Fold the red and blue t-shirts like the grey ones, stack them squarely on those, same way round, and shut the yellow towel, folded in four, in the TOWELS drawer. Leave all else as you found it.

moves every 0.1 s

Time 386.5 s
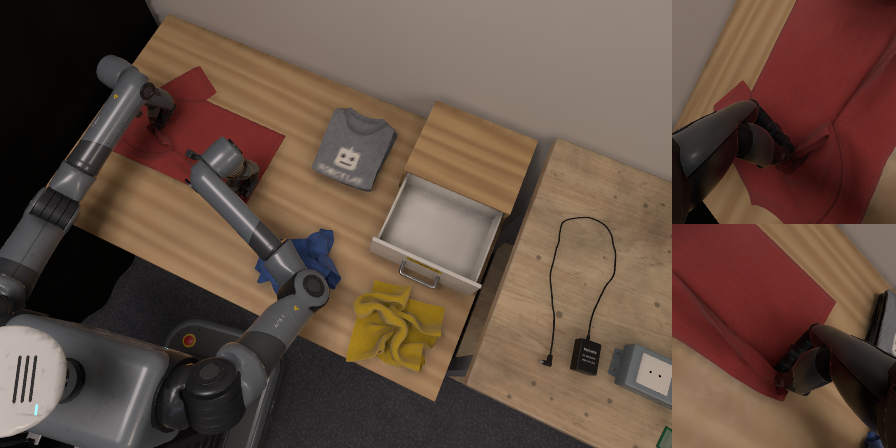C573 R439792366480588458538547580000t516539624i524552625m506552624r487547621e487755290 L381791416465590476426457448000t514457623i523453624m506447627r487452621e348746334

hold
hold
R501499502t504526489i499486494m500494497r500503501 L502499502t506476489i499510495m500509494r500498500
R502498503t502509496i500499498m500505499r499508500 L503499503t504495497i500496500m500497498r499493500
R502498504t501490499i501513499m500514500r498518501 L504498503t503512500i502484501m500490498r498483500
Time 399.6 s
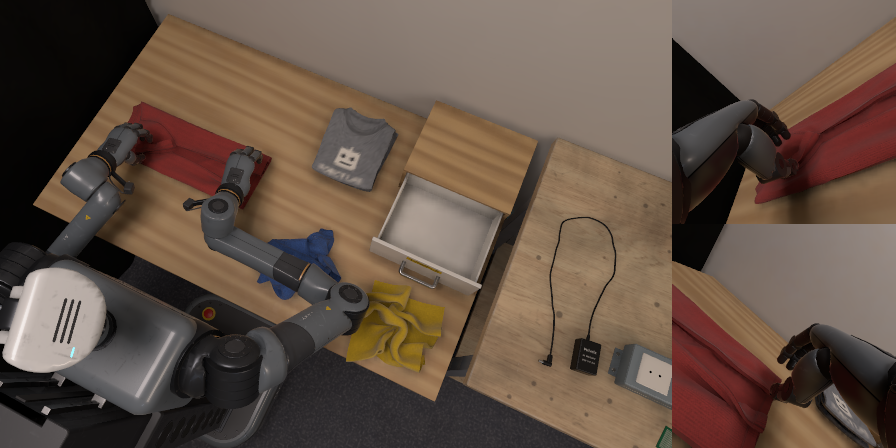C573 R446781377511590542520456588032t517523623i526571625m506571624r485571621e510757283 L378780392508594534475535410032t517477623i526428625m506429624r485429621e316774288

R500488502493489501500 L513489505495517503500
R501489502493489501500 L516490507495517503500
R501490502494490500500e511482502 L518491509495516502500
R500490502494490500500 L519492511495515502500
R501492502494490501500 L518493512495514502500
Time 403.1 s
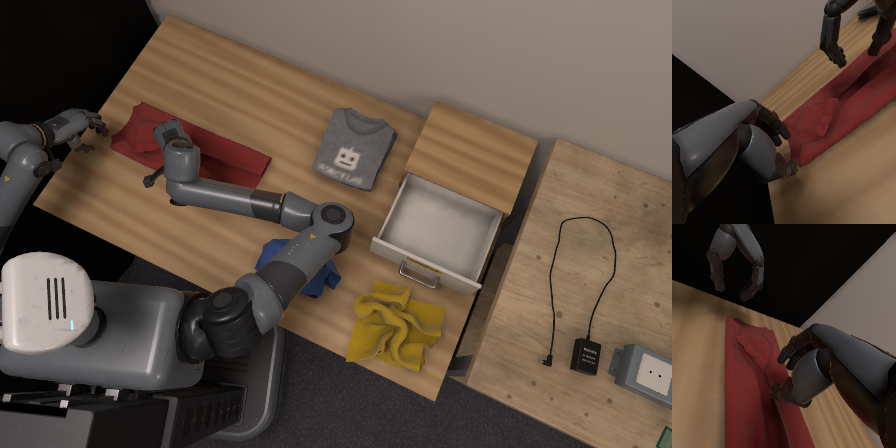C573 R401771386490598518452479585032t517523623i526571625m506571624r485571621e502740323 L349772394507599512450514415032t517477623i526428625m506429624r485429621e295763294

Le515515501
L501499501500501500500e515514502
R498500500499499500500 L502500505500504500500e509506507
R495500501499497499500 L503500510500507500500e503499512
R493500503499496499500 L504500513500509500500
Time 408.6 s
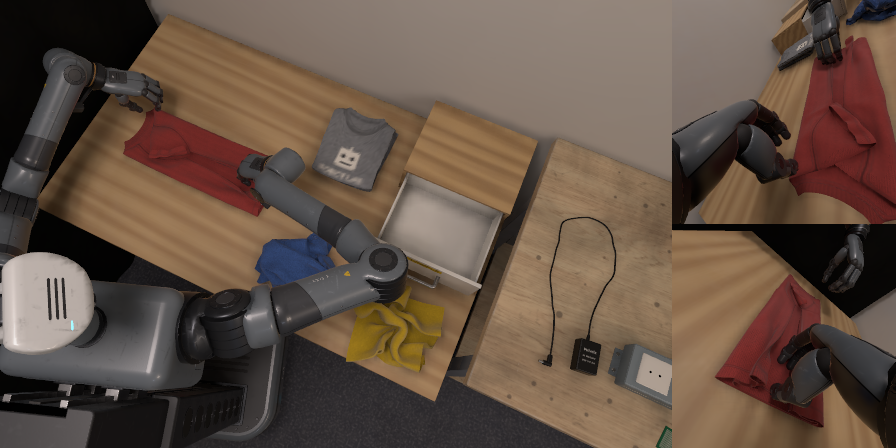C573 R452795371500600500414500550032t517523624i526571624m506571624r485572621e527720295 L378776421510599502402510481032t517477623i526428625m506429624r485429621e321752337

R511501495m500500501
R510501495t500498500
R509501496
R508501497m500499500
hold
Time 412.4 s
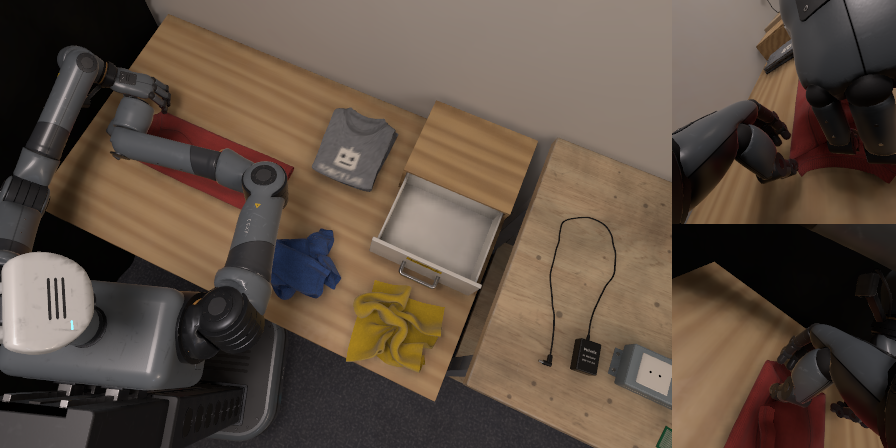C573 R370784394508600495414509550032t517523624i526571625m506571624r485572621e467731342 L379785425511599500401511496032t517477623i526428625m506429624r485429621e329749342

R482509507 L500503500
R489509504 L500506500
R497511502 L501510500
R501514501 L501514499
R501516499 L500516499
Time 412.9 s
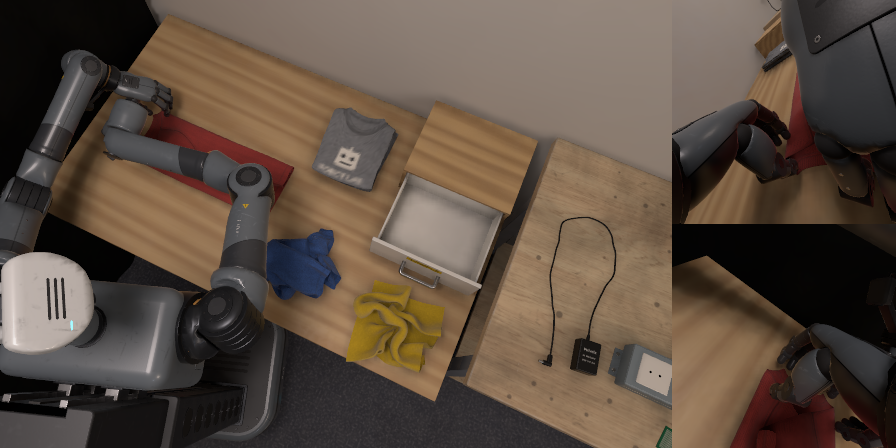C573 R365790396508600495414509550032t517523624i526571625m506571624r485572621e460733342 L380790425511599500401511496032t517477623i526428625m506429624r485429621e330750342

R500514499 L499515500
R499511500 L499511500
R500506500 L500506499
hold
Lt500501500
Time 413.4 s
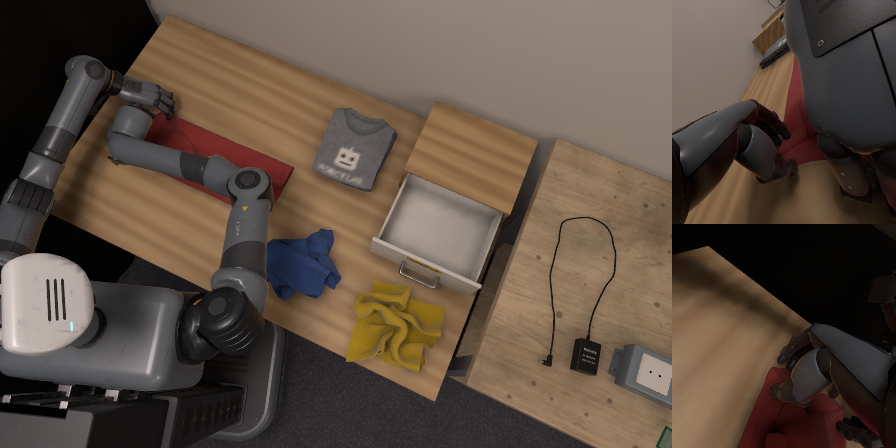C573 R365794396508600496414509550032t517523624i526571625m506571624r485572621e460736341 L379794425510599500401510496032t517477623i526428625m506429624r485429621e330751342

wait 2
Rm500500501 Lt500501501
Rt500505500i499494500m500496501r500495500 L501504500t500497501i500505500m500505500r500505500
R501501500 Lt500496500
Rt500505500i499493500m500495500r500495500 L501504500t500495500i500505500m500505500r500505500
R502502500t500505500i499493500m500494500r500495500 L502504500t500494500i500505500m500505500r500505500
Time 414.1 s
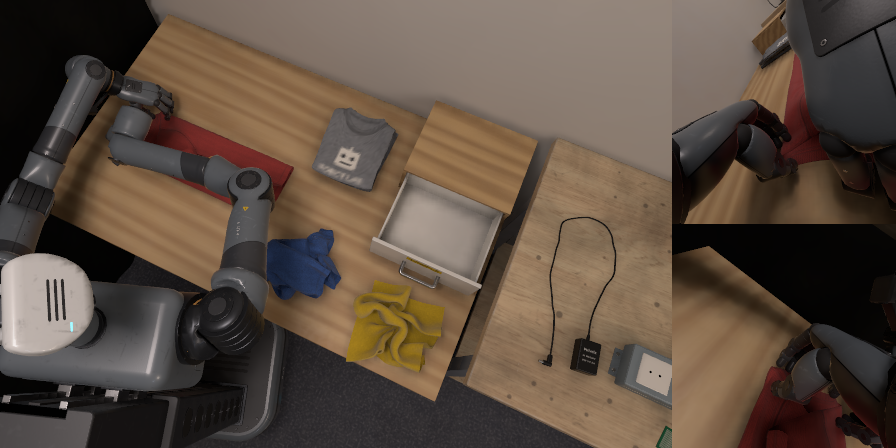C573 R365795395508600496414509550021t517527624i525564625m506566625r486566621e460736341 L379794425510599500401510496025t517476624i525433625m506434625r486434621e331750342

Rt500505500i499493500m500494500r500495500 L503504499i499505500m500505500r500505500
R502501500t500505500i499493500m500495500r500495500 L503504499t500494500i499506500m500505500r500505500
Rt500506500i499493500m500494500r500495500 Lt500493500i499506500m500505500r500505500
R501501500t500506499i499493499m500494499r500495500 L502504500t500492500i499506500m500505500r500505500
R501501500t500507500i499492499m500494500r500495500e502496501 L502504500t500492500i499507500m500505500r500505500
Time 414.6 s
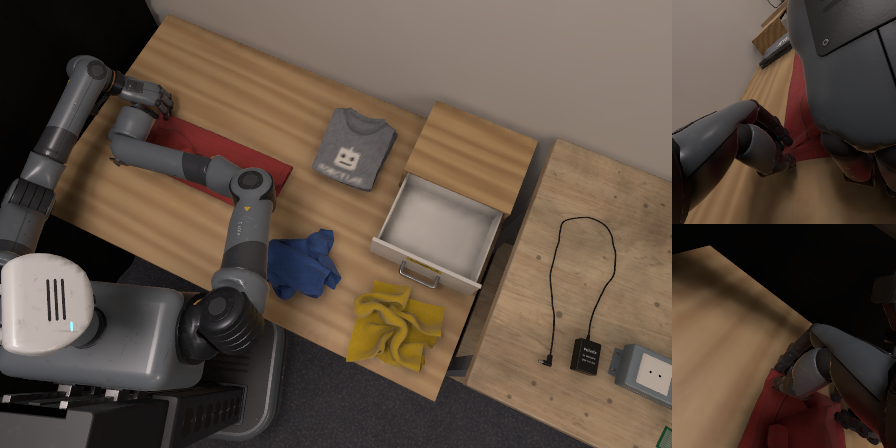C573 R366795395508600496414509550005t516534624i524554625m506557625r486558621e461736341 L380794425510599500401510496011t516469625i525441625m506442625r486442621e331751342

R502501500t500506500i499493499m500494500r500495500 L502504499t500492499i499507499m500505500r500506500
R502501500t500506500m500495500r500495500 L502504499t501491499i499508499m500506500r500506500
R502502500t501508499m500493499r500495500 L502503500t501492499i499508499m500506500r501506500
R503498499t501504499m500493499r500495500 L503499499500500500500t501493499m500506499r501506500
R505491498501500501500t501510497i500495498m500497498r500495500 L504493498501500501500t501492498m500503499
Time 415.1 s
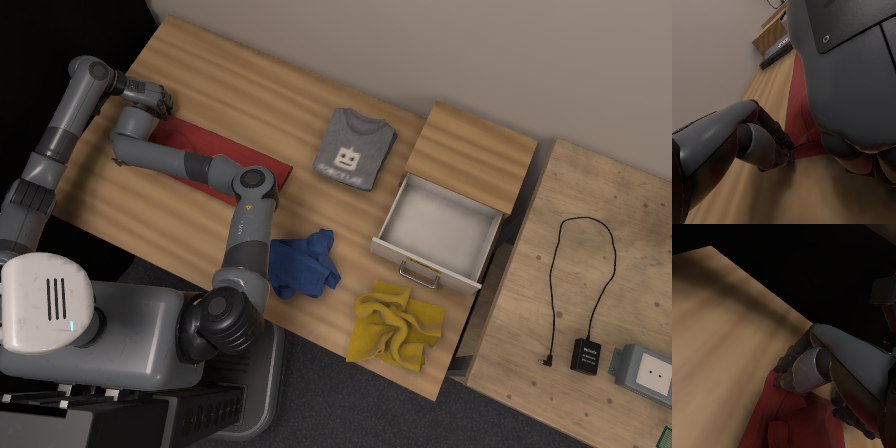C573 R368794395508600496414509550000t516536625i524551625m506551626r487551621e462735341 L382793425510599501401510496000t516464625i524448625m506449625r487451622e331751342

R508484497501500502500t502521492i499488495m500495496 L507485496501500502500t502480493i499511496m500506497
R511480495501500503500t504531487i499483493m500492495 L511479494501500503500t504470487i499517492m500508495
R514478493502500504500t505533485i498481491r500499500 L515477493502500504500t505467485i498520491m500510494
R518477491502500504500 L518477492502500504500m500509495
R520479491502500504500 L520479491502500504500
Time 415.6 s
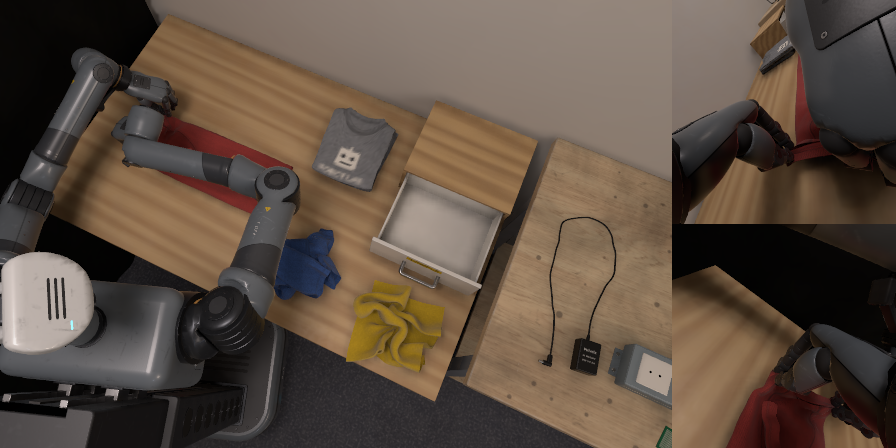C573 R375782391501600500413501550000t515539624i524551625m506552625r487548621e475733340 L389782421504600504400504496000t516463624i524448625m506449625r487453621e330751341

R520482491501500504500 L520481490502500504500
R519485491501500504500 L519485490502500504500
R517488492501500503500 L517489492501500503500
R512493494501500502500 L513493494501500502500
R505497498500500501500
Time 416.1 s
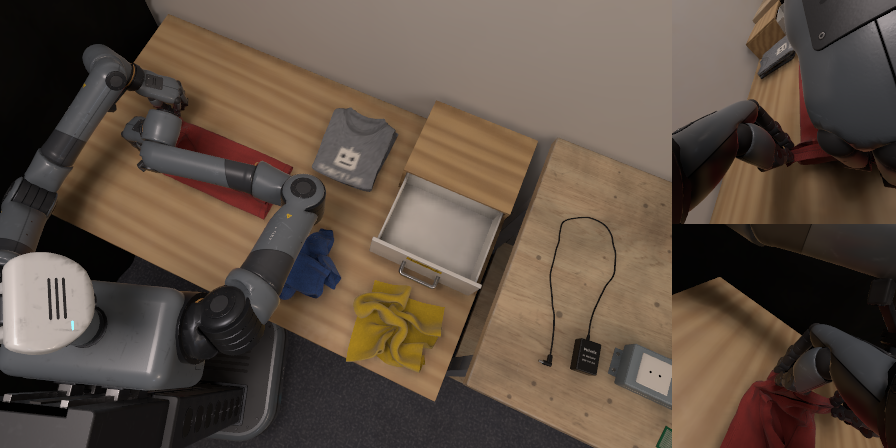C573 R383776387495600502414494550000t515539624i524551625m506552625r487548621e488732336 L398776417498600507400498496000t516463624i524448625m506449625r487453621e332750342

hold
hold
hold
R500500499
Rm500490495
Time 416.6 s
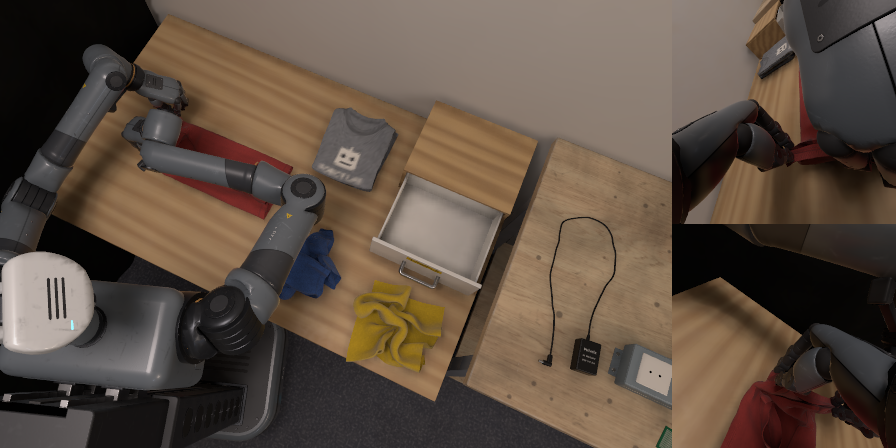C573 R383776387495600502413495550000t515539624i524551625m506552625r487548621e488732336 L397776417498600507400498496000t516463624i524448625m506449625r487453621e332750342

hold
R500500500
hold
hold
hold
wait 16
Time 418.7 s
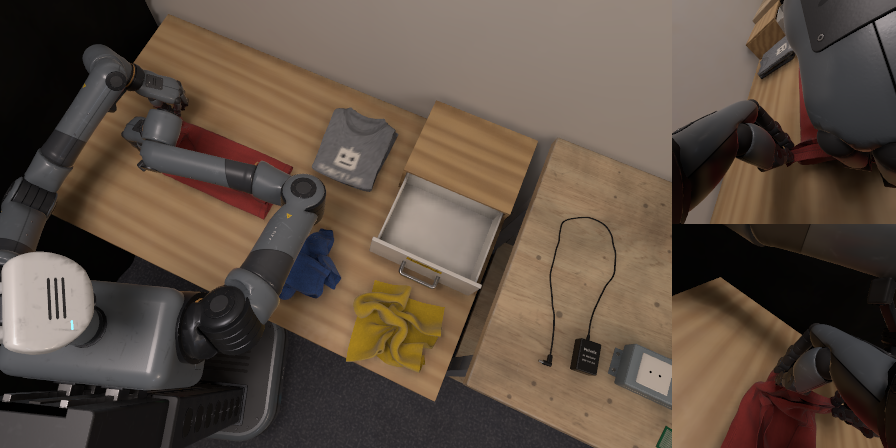C573 R383776387495600502413495550000t515539624i524551625m506552625r487548621e488732336 L397776417498600507400498496000t516463624i524448625m506449625r487453621e332750342

R507497496501500501500 L507496497500500501500
R514493493501500502500 L515493493501500502500
R519492492501500503500 L519492491501501503500
R519492491501500503500 L519492491501500503500
R520493490501500502500e522495487 L520492491501500503500
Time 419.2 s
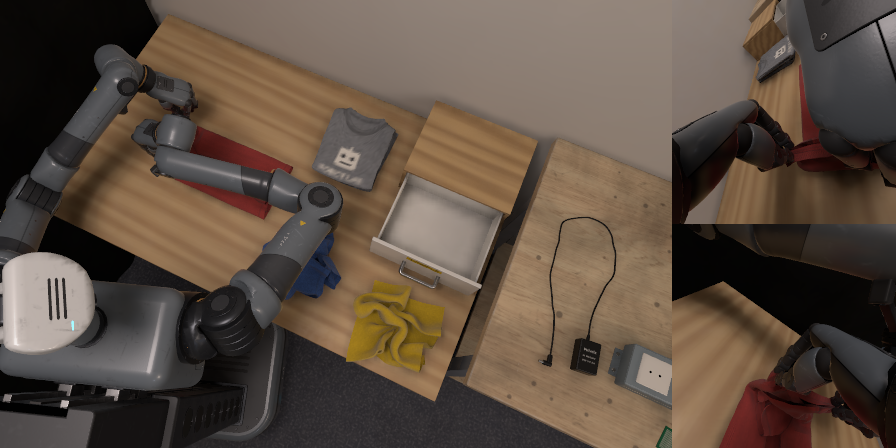C573 R391772384491599504414490550000t515539624i524551625m506552625r487548621e496732331 L406772414494599508400494496000t516463624i524448625m506449625r487453621e334750343

R521494490501500502500e524494485 L521493489502500503500
R524494489501500503500 L524493488502500503500
R527494487501500504500 L526495487502500503500
R529496486502500504500 L529496487502500504500
R530499486502500504500 L530498486502500504500
